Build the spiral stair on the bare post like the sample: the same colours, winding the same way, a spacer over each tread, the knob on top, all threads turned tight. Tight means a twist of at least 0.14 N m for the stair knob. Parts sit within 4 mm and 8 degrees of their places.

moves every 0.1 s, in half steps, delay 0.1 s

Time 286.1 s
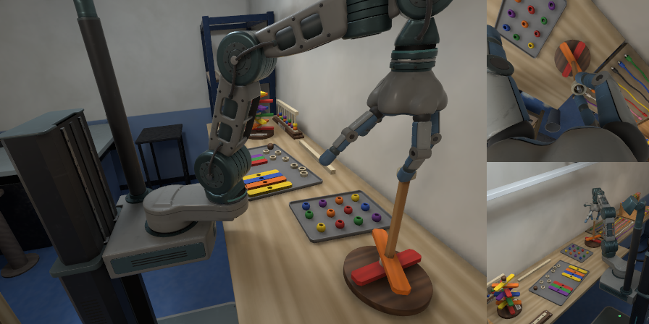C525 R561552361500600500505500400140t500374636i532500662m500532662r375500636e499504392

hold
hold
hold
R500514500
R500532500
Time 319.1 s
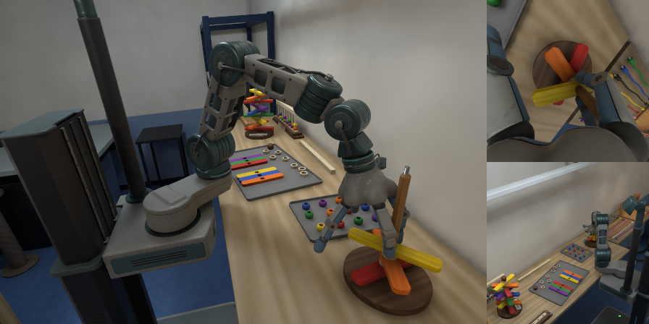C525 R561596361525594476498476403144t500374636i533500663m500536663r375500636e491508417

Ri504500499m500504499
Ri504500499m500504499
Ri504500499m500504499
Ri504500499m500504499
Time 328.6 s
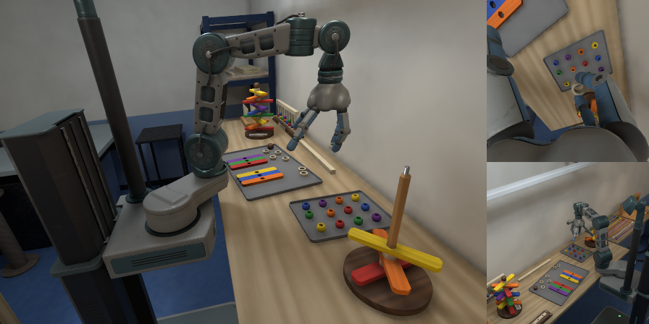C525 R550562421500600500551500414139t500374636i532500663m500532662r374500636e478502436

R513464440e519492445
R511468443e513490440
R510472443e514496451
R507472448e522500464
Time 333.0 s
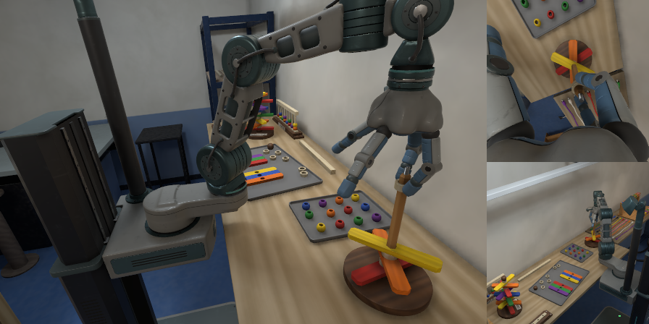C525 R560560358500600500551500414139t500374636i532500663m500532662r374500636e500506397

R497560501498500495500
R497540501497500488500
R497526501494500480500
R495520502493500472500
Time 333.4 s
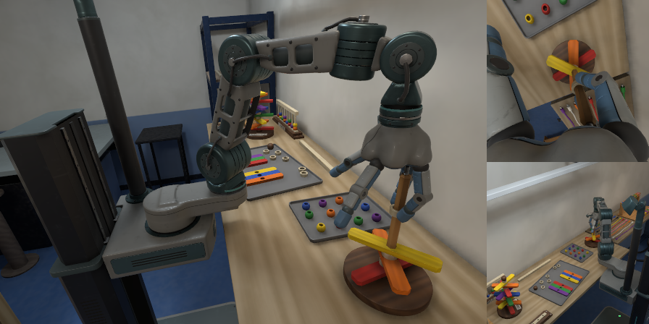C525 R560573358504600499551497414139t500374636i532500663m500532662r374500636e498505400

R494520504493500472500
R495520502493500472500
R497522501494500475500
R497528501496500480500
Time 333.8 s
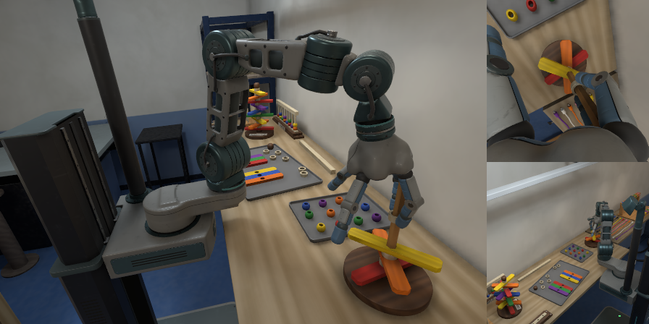C525 R559577358523597494549483415139t500374636i532500663m500532662r374500636e489502407

R497538501497500488500
R498556499
R500566500
R500556500e518508495
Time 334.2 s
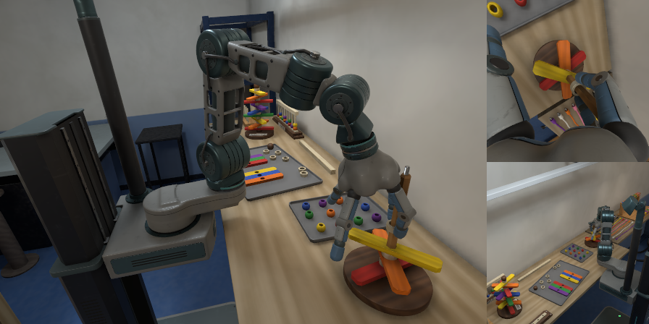C525 R559585359533594492547476415139t500374636i532500663m500532662r374500636e486502409

R498536499
R499514502
R500504500
hold
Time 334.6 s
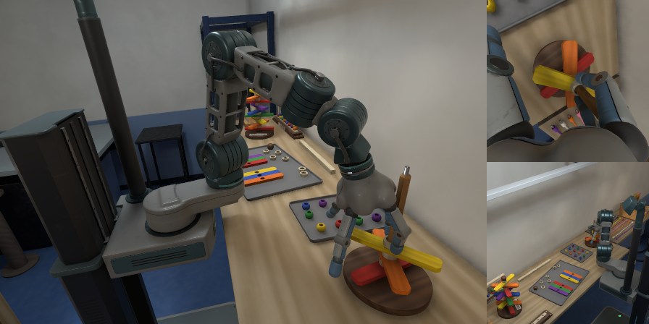C525 R559593359533594492547476415139t500374636i532500663m500532662r374500636e489503408

hold
hold
hold
Ri504500500m500504500
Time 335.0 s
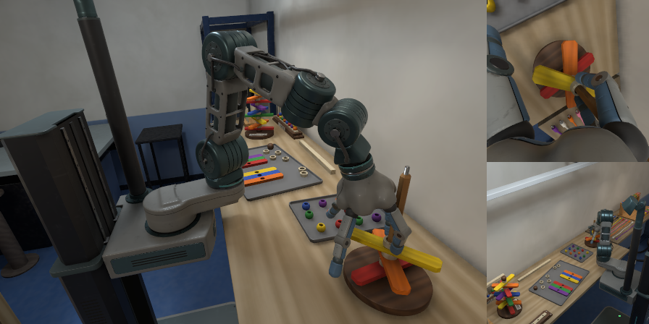C525 R559593359533594492547476415139t500374636i532500663m500532662r374500636e489503408

Ri503500499m500503499
Ri503500499m500503499
Ri503500499m500503499
Ri503500499m500503499
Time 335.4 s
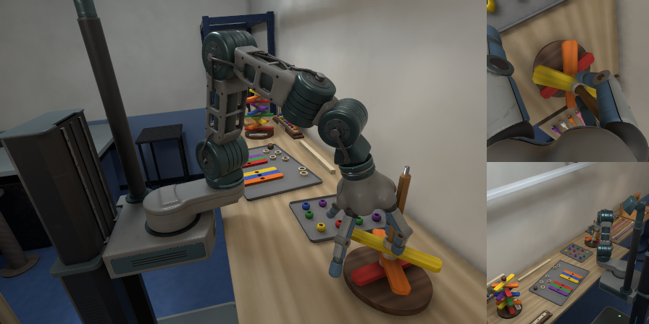C525 R559593359533594492547476415142t500374636i535500662m500535662r374500636e489503408

Ri503500499m500503499
Ri503500499m500503499
Ri503500499m500503499
Ri503500499m500503499
Ri503500499m500503499
Ri503500499m500503499
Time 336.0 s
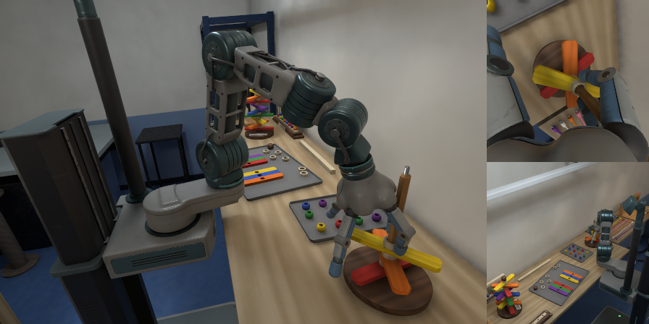C525 R559593359533594492547476415148t500374636i541500660m500540660r374500636e489503408

Ri503500499m500503499
Ri502500499m500501499
R493496501501500503500i499500498m500499498
R482490505501500507500
R463480509503500517500m500499499
R442468515507500528500
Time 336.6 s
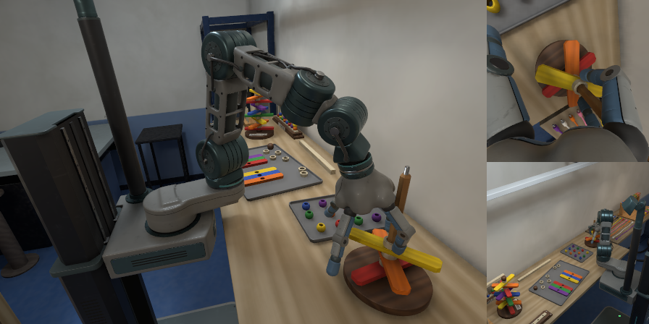C525 R558593359531595492547478415149t500374636i542500658m500541658r374500636e488503408

R429462524508500535500
R421462536509498537500
R426472558507494532500
R438486579503492521500
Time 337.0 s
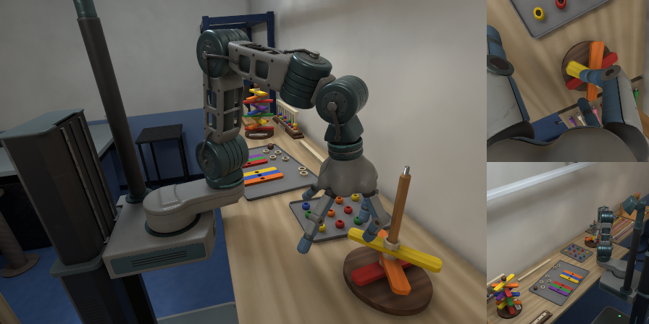C525 R543586364510599497551492415148t500374636i541500658m500541657r374500636e485501412

R447498597500490513500
R455506605498490508500
R461510605496490505500
R463510606496488503500
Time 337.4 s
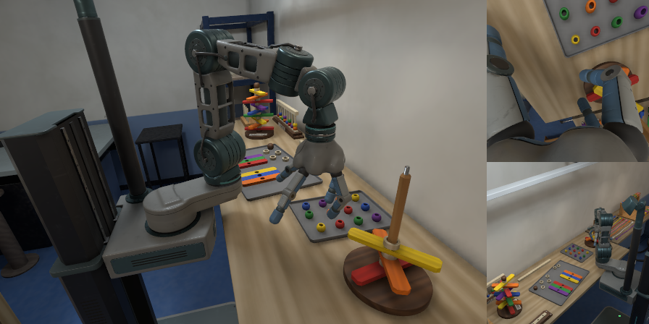C525 R532585382499600498557499418148t500374636i541500658m500541657r374500636e476500425

R462510608498488504500
R463510606498488504500
R464512605497488501500
R464512605497488501500
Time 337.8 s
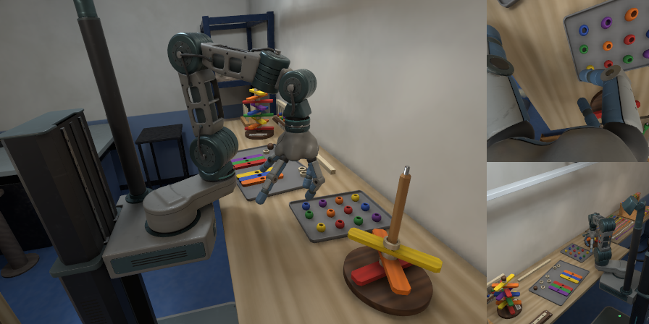C525 R524587405498600495564497423148t500374636i541500658m500541657r374500636e462501436

R463510606496488503500
R463510606498488504500
R461512605499488502500
R462510604497488501500
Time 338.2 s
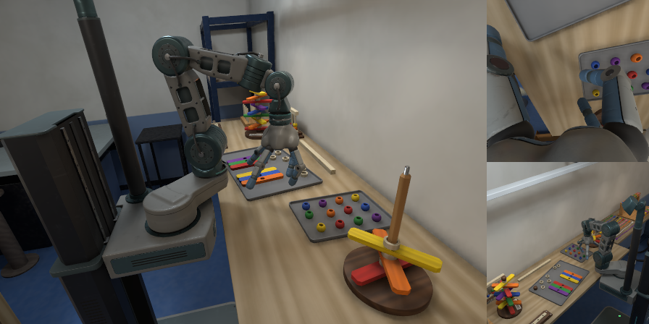C525 R516589427498600492570496429148t500374636i541500658m500541657r374500636e450502440

R464510605497488501500
R463512606497488501500
R464512605497488501500e492494516
R464510605499488502500
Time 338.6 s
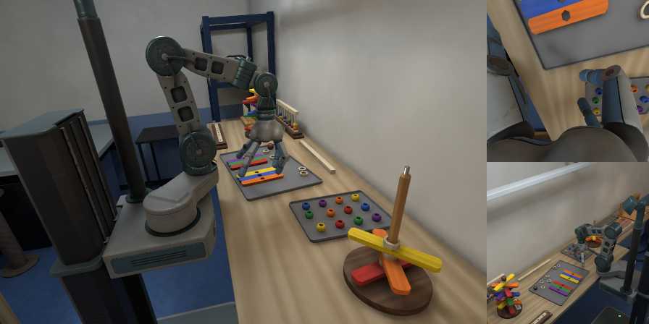C525 R507592451498599488577494436148t500374636i541500658m500541657r374500636e444501442

R463510606499488502500
R464510605497488501500
R464510605497488501500
R463512606498488499500
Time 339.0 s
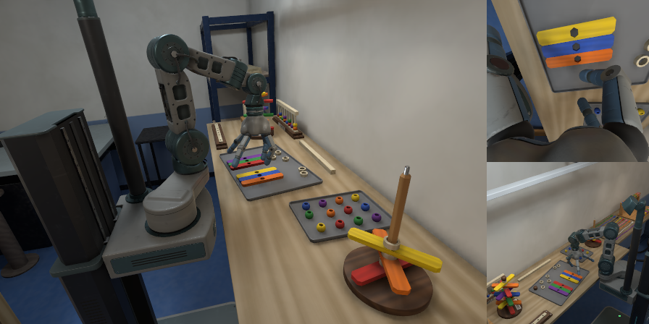C525 R500594471498599486581493442148t500374636i541500658m500541657r374500636e445500446

R464512605500488500500
R464510605500488500500
R466510604497488501500
R466512599497488501500
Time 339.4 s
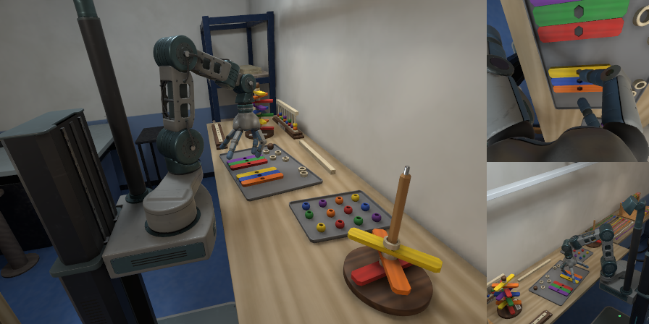C525 R493596493500599484586492449148t500374636i541500658m500541657r374500636e448501456

R472522582500490500500
R482538556500494500500
R493544530
R499540511502498501500
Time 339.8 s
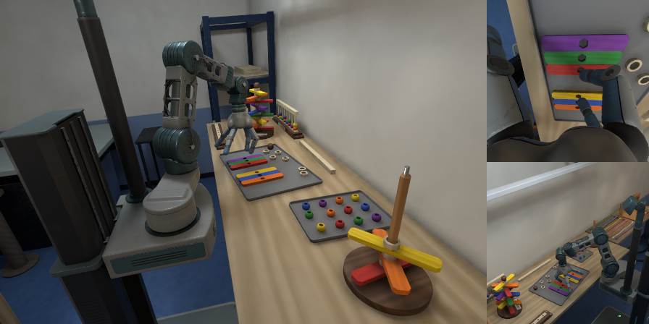C525 R486601510501598481589491455148t500374636i541500658m500541657r374500636e450505469

R500524500
R499510497
hold
hold
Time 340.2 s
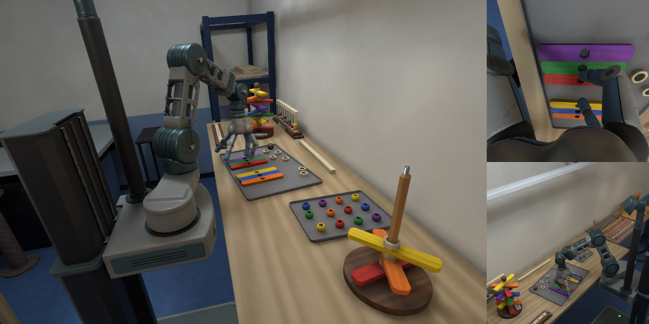C525 R486607511501598482589491456148t500374636i541500658m500541657r374500636e452506471

hold
hold
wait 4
R500512500500502500500
R500524500
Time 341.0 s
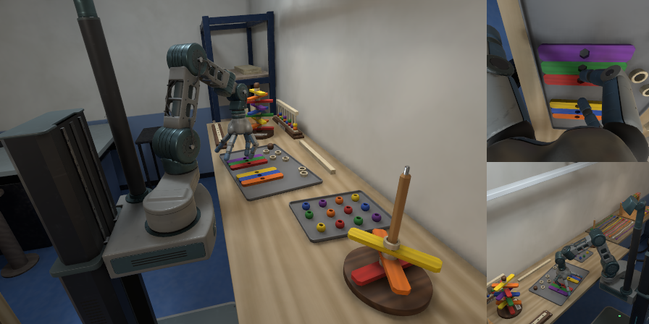C525 R486607511500598482589492456148t500374636i541500658m500541657r374500636e452506471

R500530500500502500500
R499528502
R495518511
R491506524
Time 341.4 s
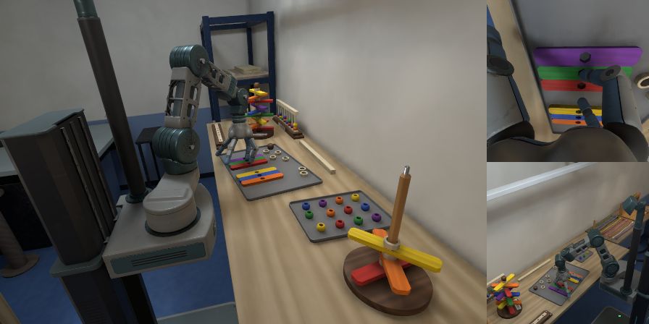C525 R486612511500598482589491455148t500374636i541500658m500541657r374500636e453508474

R488500534i503500501
R487502536i506500502
R487502536i508500502
R487502536i511500502
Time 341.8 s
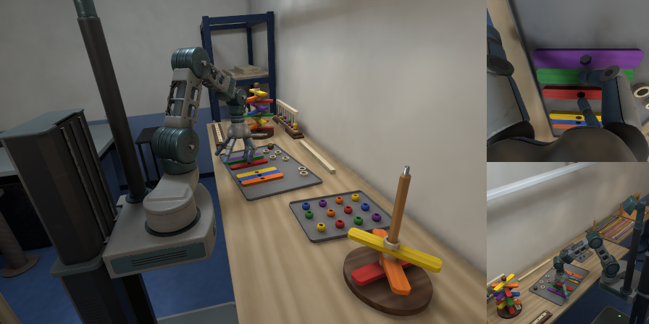C525 R484613517500598482589491454148t500374636i538500657m500541657r374500636e453509477

R488502539i513500502
R488502534i514500502
Ri514500502
R499504502i512500502
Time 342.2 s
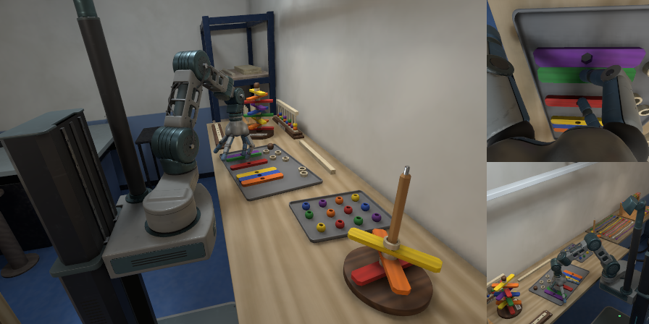C525 R482613524500598482588491454148t500374636i542500657m500541657r374500636e453512481

R506504483i510500502
R509504471i508500502
R514502465i504500501
R514498465i494500500
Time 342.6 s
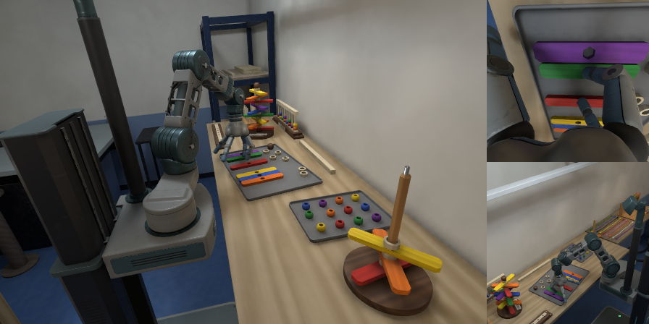C525 R482613522500598483589492455148t500374636i549500659m500541657r374500636e453511480

R509488476i489500499
R501478494500500500500
R497474512507500499500
R496478522515500501500e485492484
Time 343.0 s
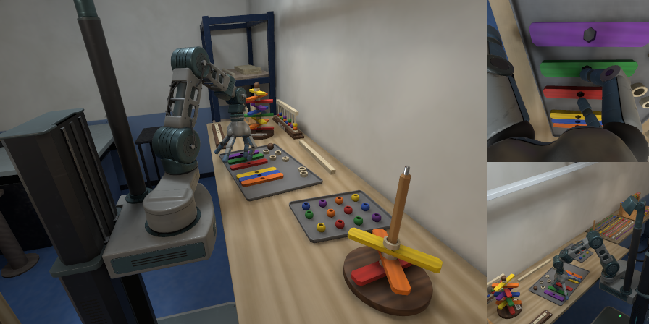C525 R484611517500598483589492455148t500374636i542500658m500541657r374500636e453509476

R497486525520500500500
R495492524521500501500
R498498519517500501500
R499504511511500501500
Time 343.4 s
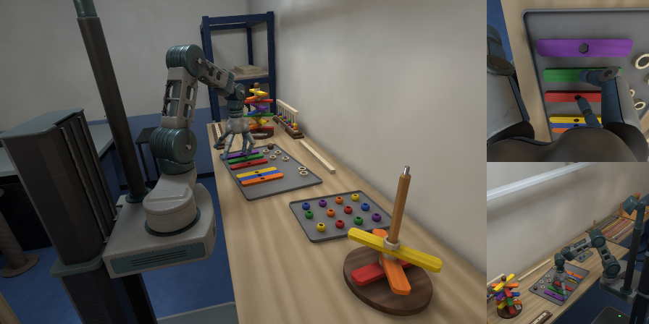C525 R483607523500600495589498454148t500374636i539500658m500541657r374500636e450507472

hold
R499502502
hold
hold
hold
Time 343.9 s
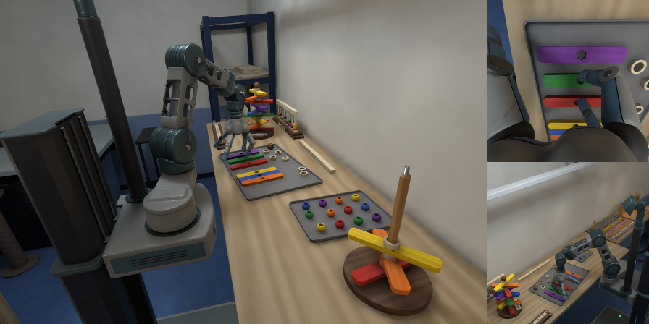C525 R483608524500600500589500454148t500374636i539500658m500541657r374500636e450507471

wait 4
R503508504
R504518506500498500500
R506526507
R503528504
R501524503
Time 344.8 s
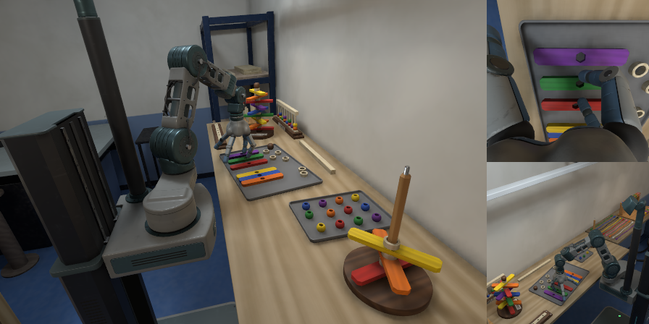C525 R484611525500600500589500455148t500374636i539500658m500541657r374500636e452508474

R500518500
R500510500
hold
hold
